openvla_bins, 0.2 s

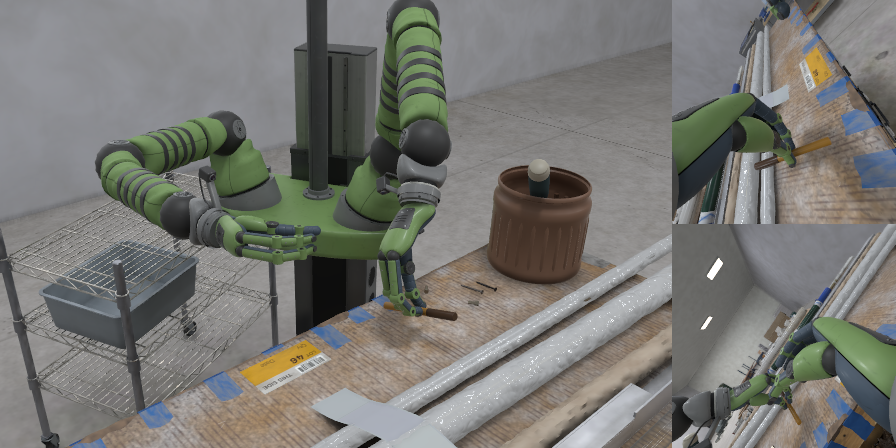R -43 19 1018, 100 3 -6, -7 38 -92, 33, tips 15 17 147, 23 64 144, 6 65 144. L 123 124 1030, 26 94 23, 60 -34 73, 6, tips 15 -30 146, 23 -50 144, 6 -52 144. Camera 1703, 0 -90 -44

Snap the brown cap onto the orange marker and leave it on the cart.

128 128 128 128 128 128 71 128 128 128 128 128 128 128 128 128 132 136 130 147 120 138 0 128 128 128 128 128 128 128 128 128
